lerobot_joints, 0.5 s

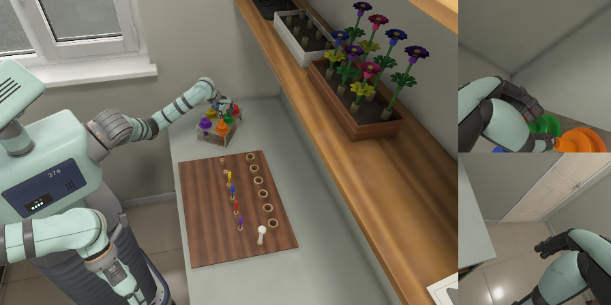R joints 126 34 -99 95 -115 79 -113, 481 38 364, 0 0 -100, 100 0 0, 81, tips 13 -10 103, 18 89 104, 3 90 105. L joints -28 31 82 99 62 -104 47, -25 751 160, 0 0 -100, -9 -100 0, 25, tips 13 -21 104, 18 -58 105, 3 -58 105. Torso joints 340. Base. Camera 800 37 1096, -50 45 -74, 66 75 1
{"right_j1.pos": 126.0, "right_j2.pos": 34.3, "right_j3.pos": -98.9, "right_j4.pos": 95.0, "right_j5.pos": -115.2, "right_j6.pos": 79.4, "right_j7.pos": -113.5, "right_grip.pos": 100, "right_thumb_x.pos": 12.6, "right_thumb_y.pos": -10.3, "right_thumb_z.pos": 103.3, "right_index_x.pos": 17.8, "right_index_y.pos": 89.0, "right_index_z.pos": 104.3, "right_middle_x.pos": 3.4, "right_middle_y.pos": 89.6, "right_middle_z.pos": 105.3, "left_j1.pos": -28.1, "left_j2.pos": 31.3, "left_j3.pos": 82.4, "left_j4.pos": 99.2, "left_j5.pos": 62.3, "left_j6.pos": -104.0, "left_j7.pos": 47.0, "left_grip.pos": 31, "left_thumb_x.pos": 12.6, "left_thumb_y.pos": -20.5, "left_thumb_z.pos": 104.4, "left_index_x.pos": 18.2, "left_index_y.pos": -57.9, "left_index_z.pos": 105.0, "left_middle_x.pos": 3.4, "left_middle_y.pos": -58.5, "left_middle_z.pos": 104.7, "t1.pos": 339.8, "forward.pos": 0.0, "left.pos": 0.0, "turn_left.pos": 0.0}

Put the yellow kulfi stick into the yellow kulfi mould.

{"right_j1.pos": 125.9, "right_j2.pos": 34.3, "right_j3.pos": -98.9, "right_j4.pos": 95.0, "right_j5.pos": -115.2, "right_j6.pos": 79.4, "right_j7.pos": -113.5, "right_grip.pos": 100, "right_thumb_x.pos": 12.6, "right_thumb_y.pos": -10.3, "right_thumb_z.pos": 103.3, "right_index_x.pos": 17.8, "right_index_y.pos": 89.0, "right_index_z.pos": 104.3, "right_middle_x.pos": 3.4, "right_middle_y.pos": 89.6, "right_middle_z.pos": 105.3, "left_j1.pos": -27.8, "left_j2.pos": 30.0, "left_j3.pos": 78.2, "left_j4.pos": 111.9, "left_j5.pos": 70.3, "left_j6.pos": -112.9, "left_j7.pos": 53.4, "left_grip.pos": 45, "left_thumb_x.pos": 12.6, "left_thumb_y.pos": -15.5, "left_thumb_z.pos": 104.5, "left_index_x.pos": 18.2, "left_index_y.pos": -63.9, "left_index_z.pos": 105.0, "left_middle_x.pos": 3.4, "left_middle_y.pos": -63.5, "left_middle_z.pos": 104.7, "t1.pos": 339.8, "forward.pos": 0.0, "left.pos": 0.0, "turn_left.pos": 0.0}
